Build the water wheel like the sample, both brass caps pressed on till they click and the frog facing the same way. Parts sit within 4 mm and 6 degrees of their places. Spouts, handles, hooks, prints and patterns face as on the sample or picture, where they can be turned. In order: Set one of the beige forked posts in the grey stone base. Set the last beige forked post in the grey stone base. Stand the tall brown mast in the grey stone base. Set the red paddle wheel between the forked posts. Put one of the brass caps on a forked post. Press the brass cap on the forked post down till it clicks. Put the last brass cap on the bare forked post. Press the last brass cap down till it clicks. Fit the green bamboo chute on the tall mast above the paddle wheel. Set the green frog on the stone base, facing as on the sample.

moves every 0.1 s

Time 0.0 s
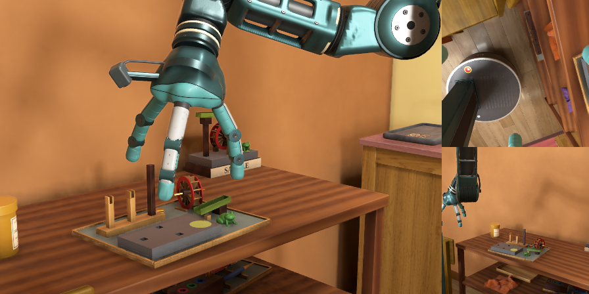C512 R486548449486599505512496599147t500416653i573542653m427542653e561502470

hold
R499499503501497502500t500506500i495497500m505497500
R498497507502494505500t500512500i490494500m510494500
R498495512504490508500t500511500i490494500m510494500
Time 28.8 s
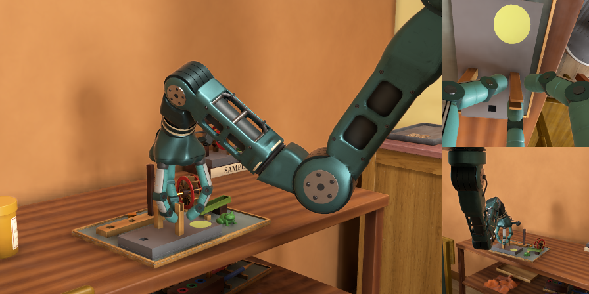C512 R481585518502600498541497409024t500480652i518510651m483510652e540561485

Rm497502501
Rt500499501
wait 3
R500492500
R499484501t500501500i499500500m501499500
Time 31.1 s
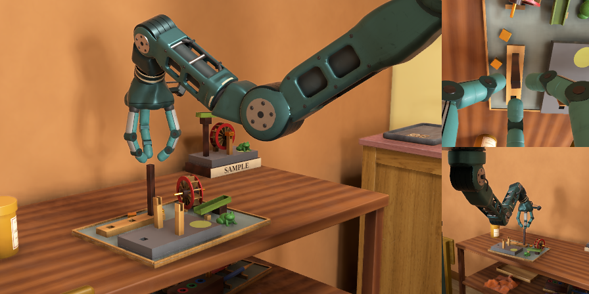C512 R464565553500600500534500406025t500479653i518511652m482511652e521537507

R500506499501499500500
R500513498501498500500
R500519498
R500522500
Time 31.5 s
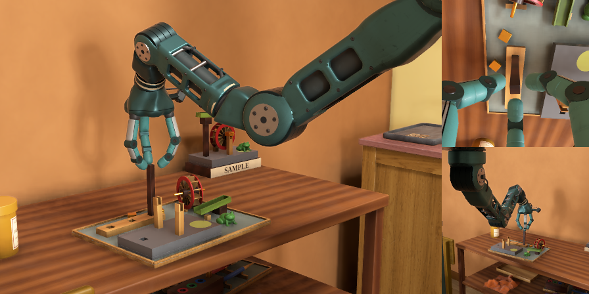C512 R464570553500600501536501407025t500479653i518511652m482511652e522540505

R500522500
R500519500
R500515500
R500511500
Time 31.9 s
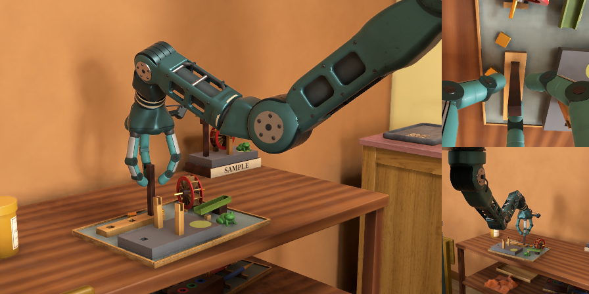C512 R464578553500600501536501407025t500479653i518511652m482511652e524542504

hold
hold
hold
Rt500506500i496498500m504498500
hold
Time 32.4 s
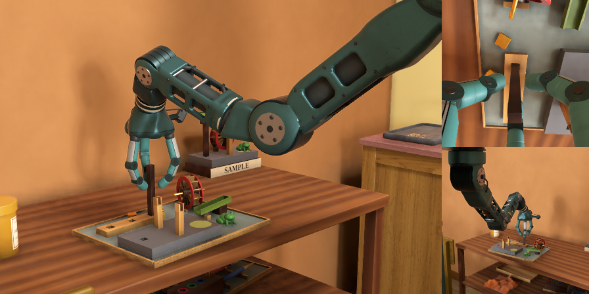C512 R464579553500600501536501407024t500480653i518510652m482510653e524543504

Rt500506500i496497500m504497500
Rt500504500i496497500m505497500
Rt500504498i496497498m505497498
Rt500510495i488493493m512493493
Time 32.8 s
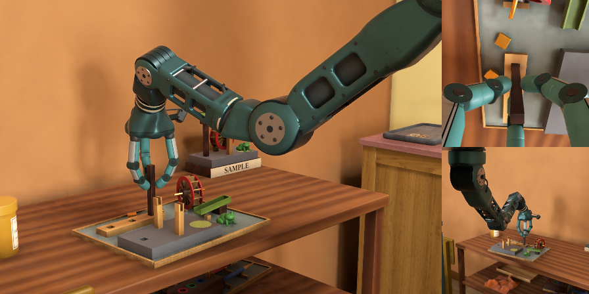C512 R464579553500600501536501407013t500486653i513508653m487507653e525543504

Rt500513493i484491490m516491490
Ri486492492m514492492
Rt500512494i485491491m515492491
Rt500512494i484491491
hold
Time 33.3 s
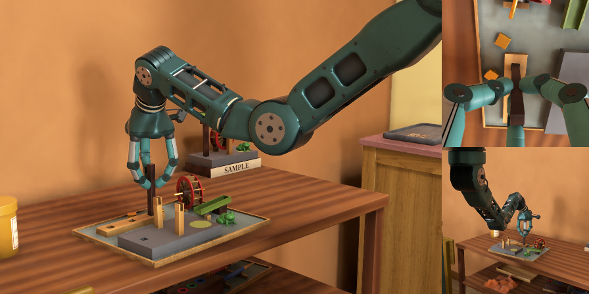C512 R464579553500600501536501407009t500488652i512507651m489507651e524543504

hold
R500495500
R500489500
R501484498500500502500
R501482494501500504500
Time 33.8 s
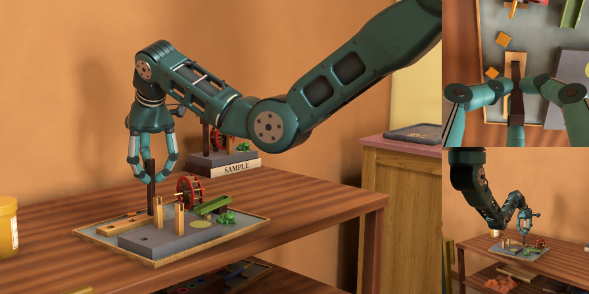C512 R464576553499600501536501407009t500488652i512507652m489507651e524542504

R503480484502500507500t500511494i485491491m514492492
R505478471503501510500
R507479460502501512500
R507481453502501512500
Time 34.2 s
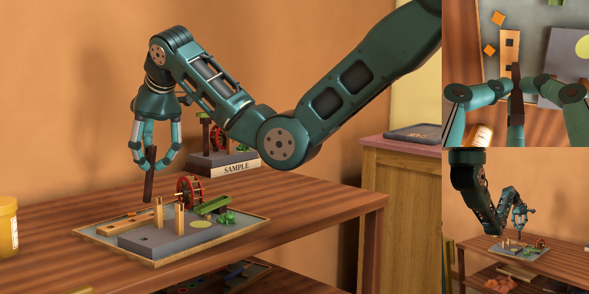C512 R466567542486599505534509406009t500488652i512507651m489507651e528549498

R507486450500501510500
R507492449498502507500
R506501452497502503500
R505509456496501500500
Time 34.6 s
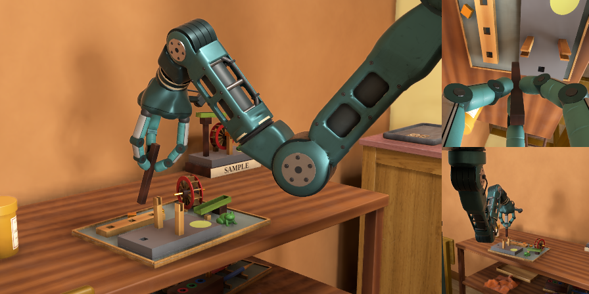C512 R468563522475597505531512406009t500488652i512507651m489507651e533556488

R504518468496501499500
R502524480496501499500
R501523490497501498500
R500517496497500499500
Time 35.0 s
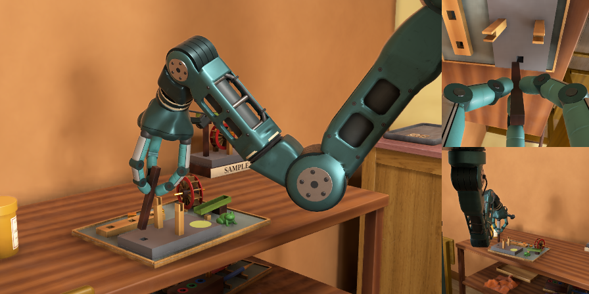C512 R469572512477597500529507405009t500488652i512507651m489507651e537560483

R500509499
hold
hold
hold
R500501501501500499500
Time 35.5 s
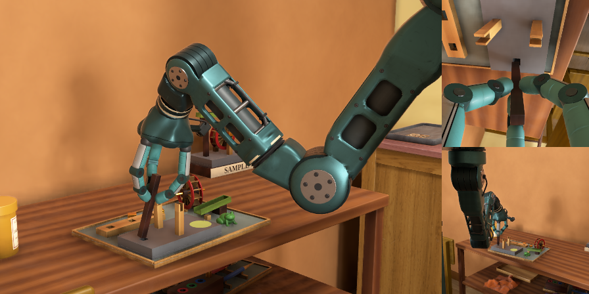C512 R469574512477597499530506405009t500488652i512507651m489507651e538560483

R500502502
R500503501
hold
R502501500
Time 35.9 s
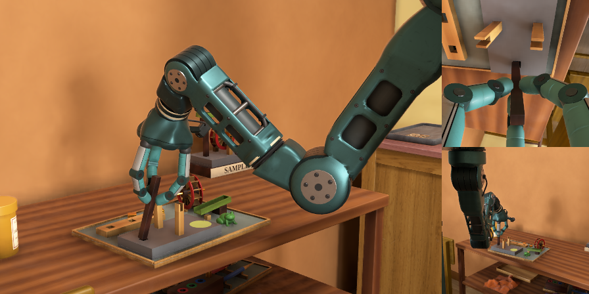C512 R470575512478597499530506405009t500488652i512507651m489507651e538560482

R503500500
R504500500
R503500500
R502501500
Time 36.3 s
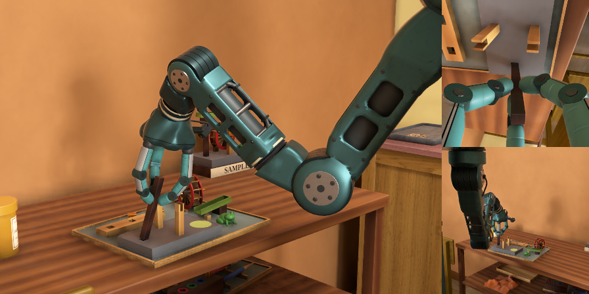C512 R471575512478597499530506405009t500488652i512507652m489507651e539561482

R500502500500500499500
R496501500500500495500
R492501500500500491500
R490501499501500488500
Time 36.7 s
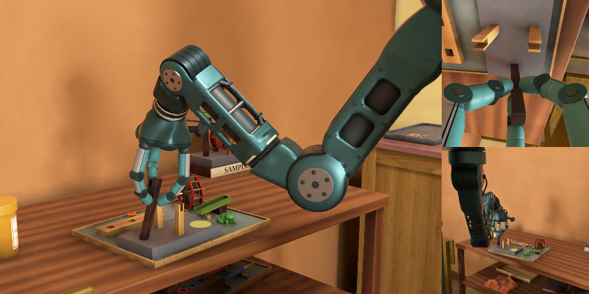C512 R469575512484599499530504405009t500488651i512507652m489507651e536559483

R490502499501500488500
R489503500501500488500
R491503500500500490500i484490490
R494503500500500494500
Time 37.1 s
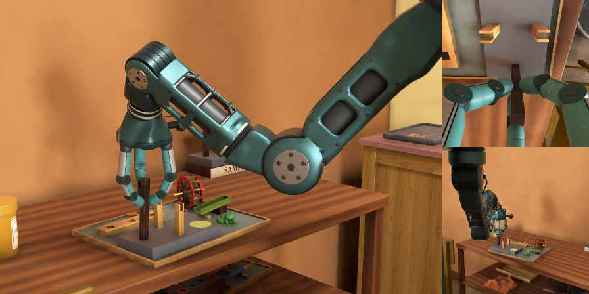C512 R466576512500600500530500405009t500488651i512507651m489507651e527552483

R498502500
hold
hold
R500505500
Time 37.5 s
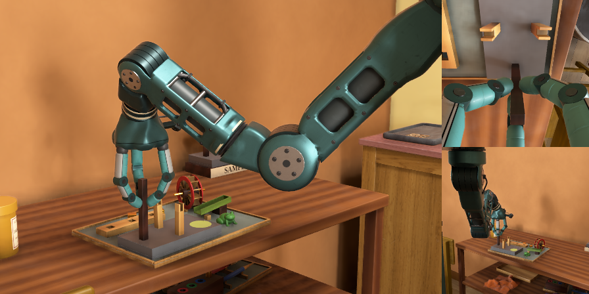C512 R465576512502600500530500405009t500488651i512507651m489507651e526552483

R500508500
R500511500
R500510500
R501508500
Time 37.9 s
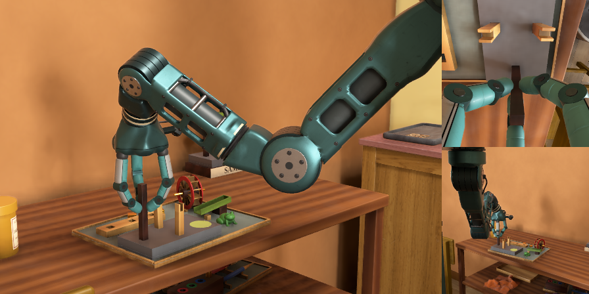C512 R465579512501600501530500405009t500488651i512507651m489507651e527552483

hold
Rt500512494i484490490m515492491
Rt500513494i484489490m516492491
Ri483489490m516492491
R500502500i483489490m516492491
R500500500t500510495i487492492m512494493
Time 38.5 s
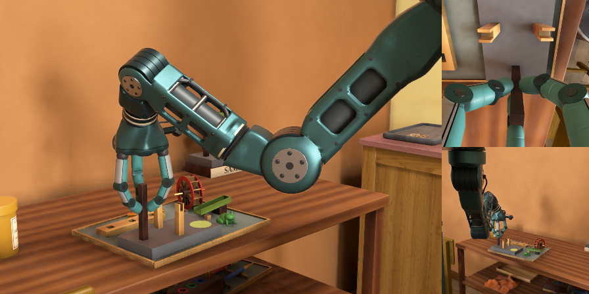C512 R465578512501600501530500405009t500488652i512507651m489506651e527552483

R500500500t500503498i495497498m504498498
Rt500499500i500500499m499500500
R500500500t500499500i501500500
Rt500498500i501501500m499501500
Rt500498500i502501500m498501500
Rt500493500i505503500m495503500
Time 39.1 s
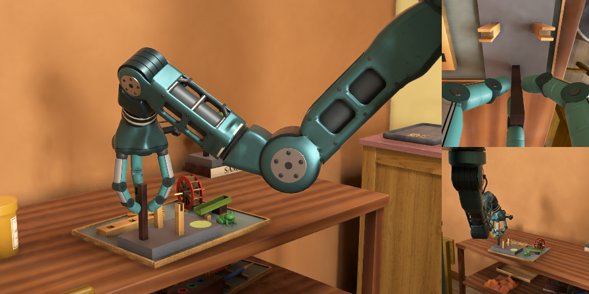C512 R465578512502600500530500405015t500485652i515508652m486508652e526552483

Ri506503500m494503500
Rt500495500i504502500
Ri502501501m498501501
Rm499501501
Rt500499501
hold
Rt500499500
hold
R500498500
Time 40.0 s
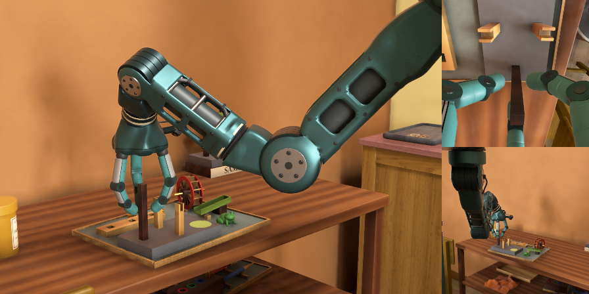C512 R465578512502600500530500405027t500478652i519511653m481511652e526552483

R500492500
R500483501
R500473501
R500466501500501500500t500497500i502501500m497502500
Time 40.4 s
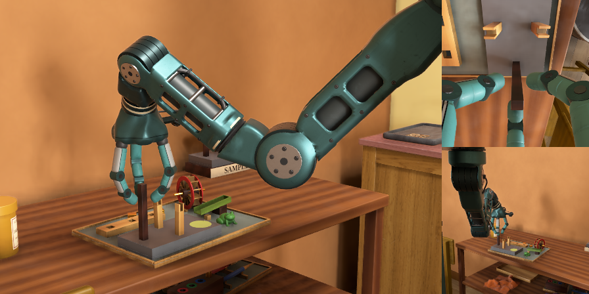C512 R465572512502600500530500405028t500478652i519511653m481511652e524550483

R502470505502505500500t500491500i507504500m492504500
R504479511505510501500t500487500i512507500m488507500
R507489518507514502500i510506500
R509496522508517503500t500494500
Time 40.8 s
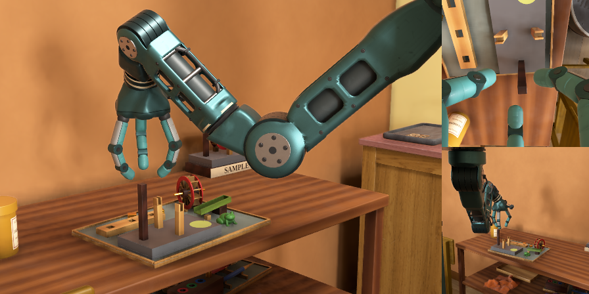C512 R467563516500600506518506402050t500466652i529517653m471517653e521547484

R510500525508518504500
R510502526508518504500
R510503526508518505500
R510504525508518505500
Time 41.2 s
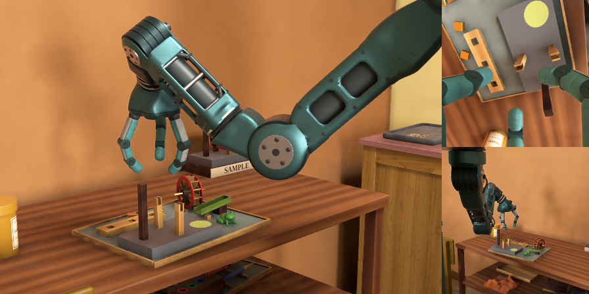C512 R471563527497598518492517402055t500464652i531518653m469518653e523548486

R509505525508518506500
R509505525508518506500
R510506525508518507500
R510506525508517507500
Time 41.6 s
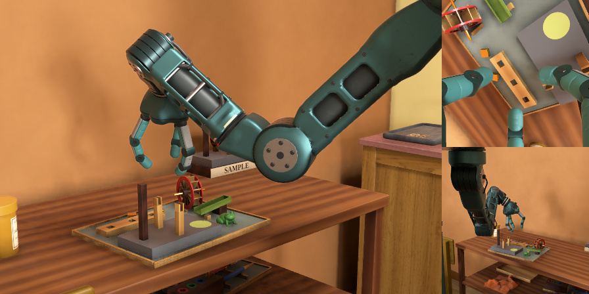C512 R475565538494595530465526410055t500464652i531518653m469518653e525550488

R510507525507517508500
R509507525507517509500
R509507525507517509500
R509508525507517510500
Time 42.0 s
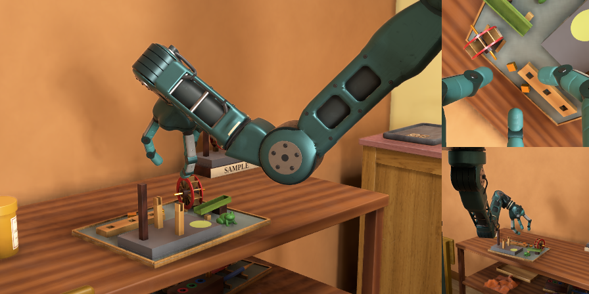C512 R478568549492591541441529424055t500464652i531518653m469518653e528551491

R509508524507517510500
R509509524507516511500
R508510524507515511500
R508512523506515511500
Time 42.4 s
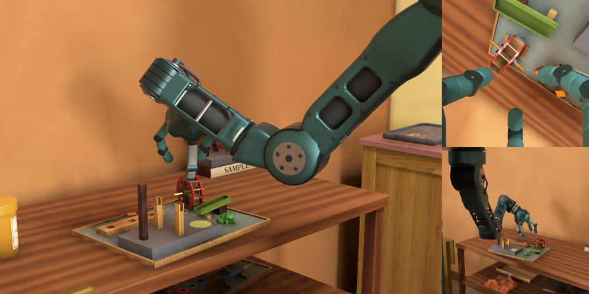C512 R482571559489585552422525443055t500464652i531518653m469518653e530552494

R506512519505513510500
R504511514504510509500
R502507507502506505500
hold
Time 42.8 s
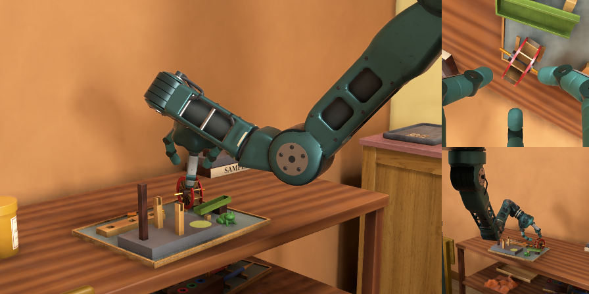C512 R484576565487580558412517456055t500464652i531518653m469518653e532553496

hold
hold
R499506501
R498513503
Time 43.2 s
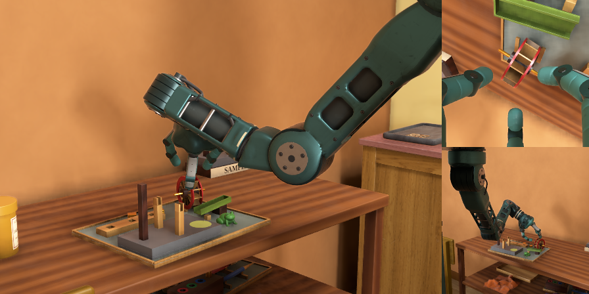C512 R484577565487580558412517457055t500464652i531518653m469518653e532553496

R498518504500499500500
R498518505
R499516505
R499511504
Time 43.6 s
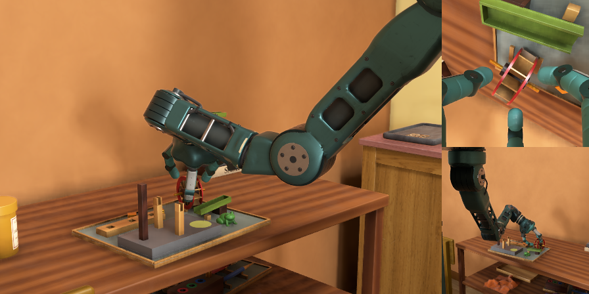C512 R483584567487580558412517456055t500464652i531518653m469518653e533553496

R500505502
hold
R500500500
Rt500505500i495497500m505497500
Rt500511500i491495500m510494500
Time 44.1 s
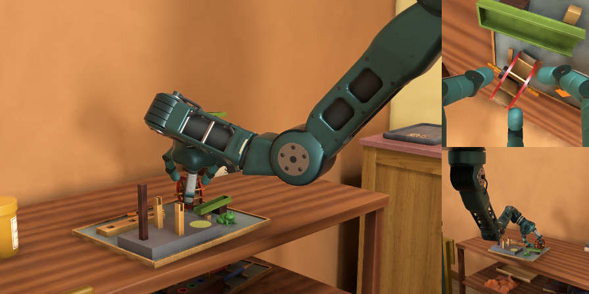C512 R483585568487580558412517456051t500466652i529517653m471517653e533553496

Rt500507498i491495497m509495497
Rt500501500i499499500m501499500
Rt500503500i497498500m502499500
Rt500509497i489494496m511494496
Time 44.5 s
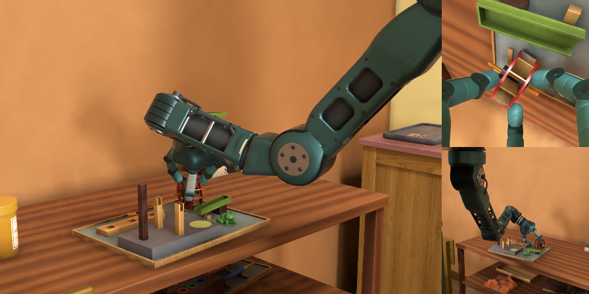C512 R483585568487580558412517456038t500473652i524514652m476514652e533553496

Rt500521492i475485487m525485487
Rt500499500i500500501m500500501
Rt500510496i491495496m508495496
Rt500520492i483490490m517490491
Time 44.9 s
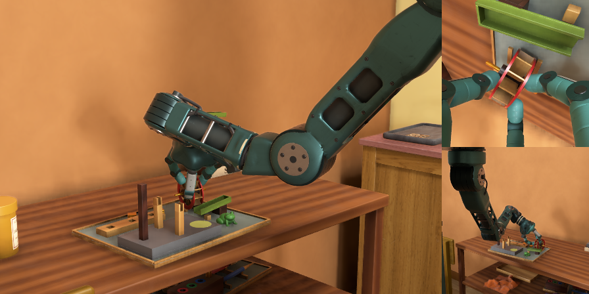C512 R483585568487580558412517456027t500473652i517510650m484509650e533553496

Ri481489489m518490490
Rt500519493i485491492m515492492
Rt500517493i489494494m510494494
Rt500515494i495497497m504497497
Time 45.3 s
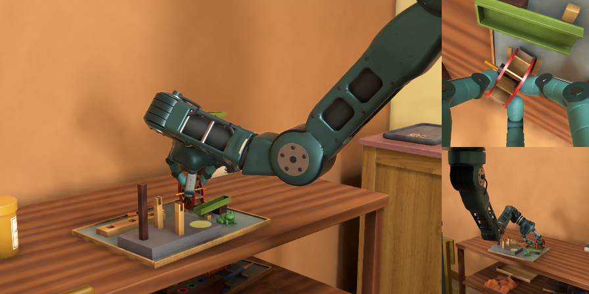C512 R483585567486580558412517456022t500471653i513507649m488507648e533553496

Rt500512496i498499499m501500499
Rt500515495i495497498m504497498
Rt500518494i492495496m507496496
Rt500519493i491495495m508495495
Rt500518493m508495496
Ri492496496m507496497
Rt500516494i493496496m506496497
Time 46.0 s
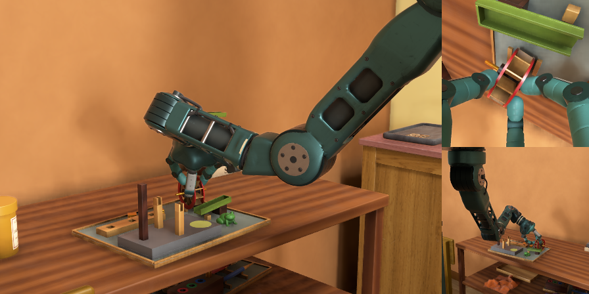C512 R483585568486580558412517456022t500471653i513507649m487507649e533553496

Ri494496497
R501497501t500515494i495497497m505497497
R501490500m504498498
R501484499499496499500t500515495
R500482495497490497500
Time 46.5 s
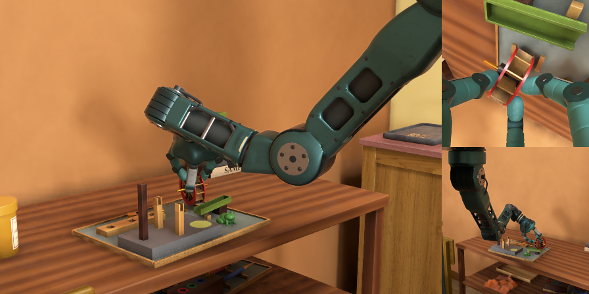C512 R483581568486581557413517454022t500471653i513507649m487507649e533553497

R500484491496485495500m505497497
R500485489495483495500
R500486487495482496500
R500486486495481496500t500514495i496498498m504498498
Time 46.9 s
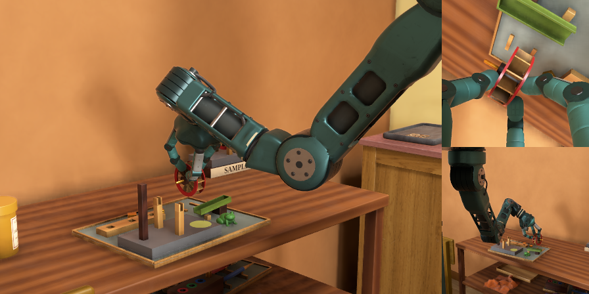C512 R483575563479585548427519434022t500471653i513507649m487507649e535556495

R499487485495481496500
R499487485496481497500
R500488485496481498500
R500489484496481498500t500513495m503498498
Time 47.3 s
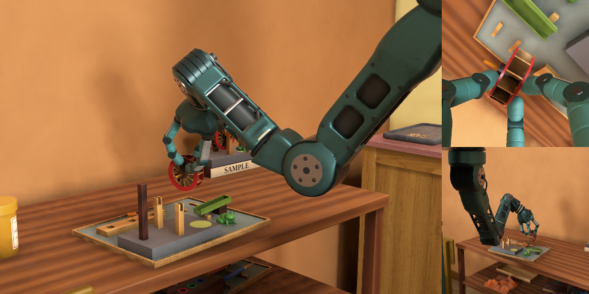C512 R482570556472589535448517416022t500471653i513507649m487507649e538558495

R500489484497481499500
R499489483497480499500
R500490483497480500500
R500490483497480500500t500514495
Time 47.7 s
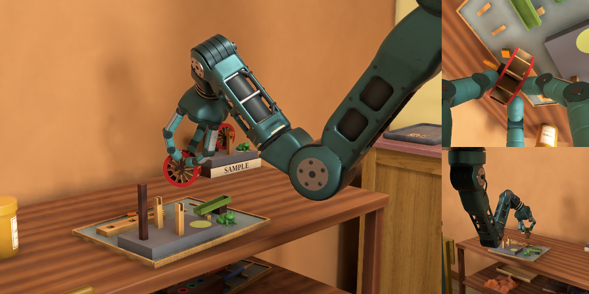C512 R482566549465591522474514404022t500471653i513507649m487507649e541559494

R500491484498481501500
R499491483498481502500
R499492483498481502500
R500492482498480502500
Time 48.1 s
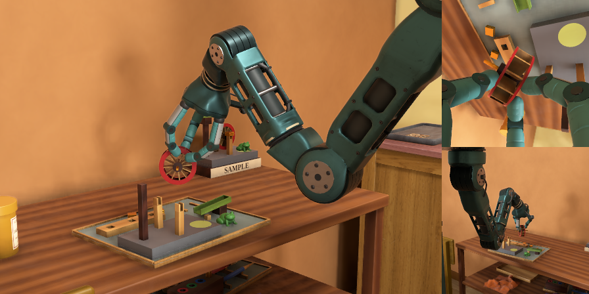C512 R481562542459591509501511401022t500471653i513507649m487507649e543560495

R500494482498480503500
R500495482498481504500
R499496482499481505500
R499497481499481505500
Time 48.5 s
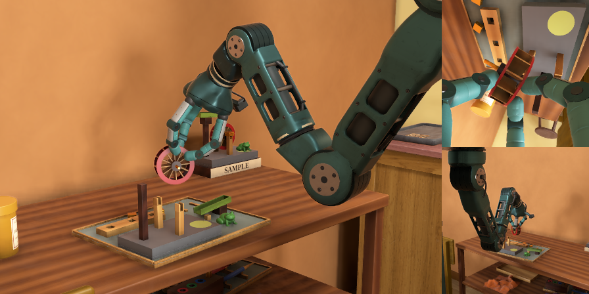C512 R481560534454589495528510404022t500471653i513507649m487507649e547562495

R500500481499481505500
R500504482500481506500
R500509485500481507500
R500513488500482508500
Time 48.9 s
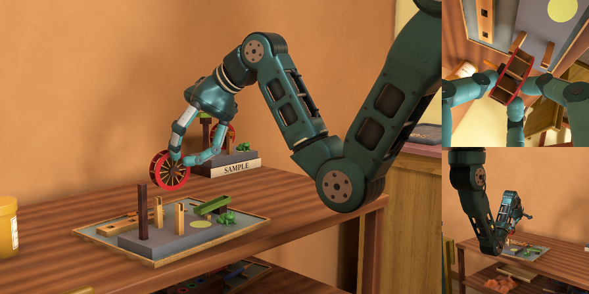C512 R481561526450585482552513416022t500471653i513508649m487507649e552564494

R500517493499484507500
R500520496499488506500
R500520499500492504500
R500519500
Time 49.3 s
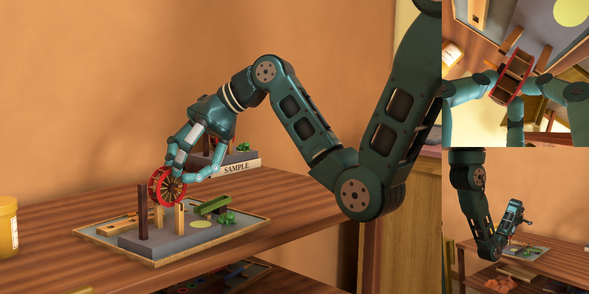C512 R481569524447580472565517426022t500471653i513508649m487507649e559567491

R500514500
R500507500
hold
R500500500
hold
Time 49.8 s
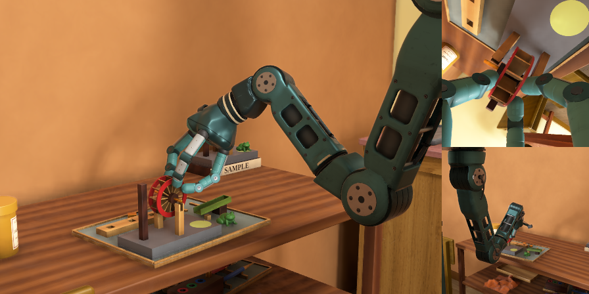C512 R481573524447580472566518427022t500471653i513508649m487507649e561568490

R500500500499499499500
R500500500498498498500
R499500501498498498500
R499500501497498497500
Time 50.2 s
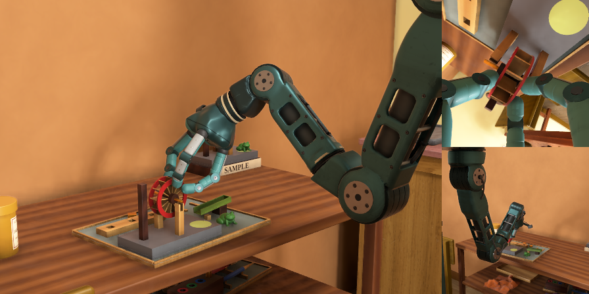C512 R480573523449581469568515428022t500471653i513508649m487507649e560568491

hold
R500501500
R500503500
R500504500
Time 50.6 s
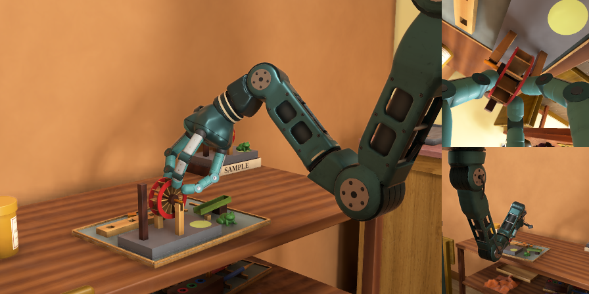C512 R480573524451581467569512428022t500471653i513508649m487507649e559567492

R500505500
R500505500
R500504499
hold
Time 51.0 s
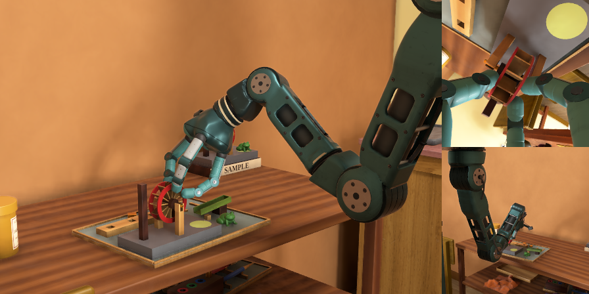C512 R480575524451581467569512428022t500471653i513508649m487507649e560567492

hold
hold
R500501500
R500503500
R500504500
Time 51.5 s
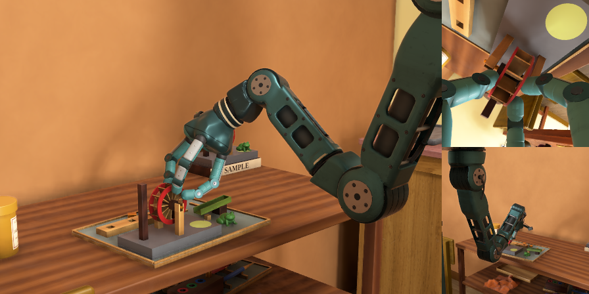C512 R480576524451581467569512428022t500471653i513508649m487507649e560568491

R500503500t500513495
Rt500509497i501500500m499501500
Rt500501499i510506503m490506503
Rt500495500i516509504m484509504
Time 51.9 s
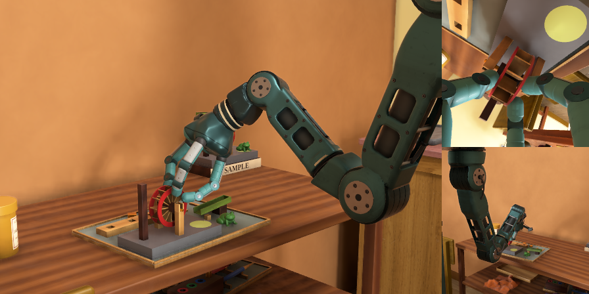C512 R480577524451581467569512428025t500471653i515509649m485509649e560568491

Rt500494499i516509503m484509503
Rt500494500i511507502m489506502
Rt500498500i505503501m496503501
Ri501501500
